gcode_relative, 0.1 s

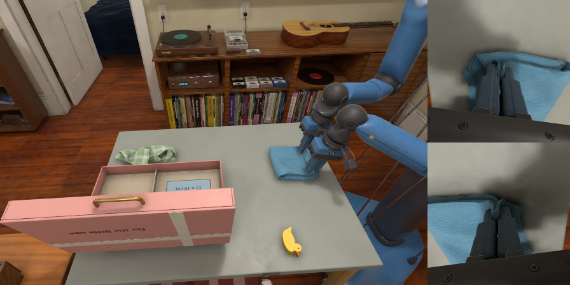R 388 -75 32, 25 7 -97, -97 2 -25, 8. L 396 24 36, 22 -7 -97, 98 -2 22, 8. Base. Camera 755 544 662, -4 -74 -68, -100 7 -2

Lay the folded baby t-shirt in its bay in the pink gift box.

T1 G91 G1 X-0.7 Y0.0 Z-2.1 A0.0 B0.8 C0.0 S6.5
T2 G91 G1 X0.6 Y1.3 Z-1.4 A-0.1 B0.9 C0.0 S7.4
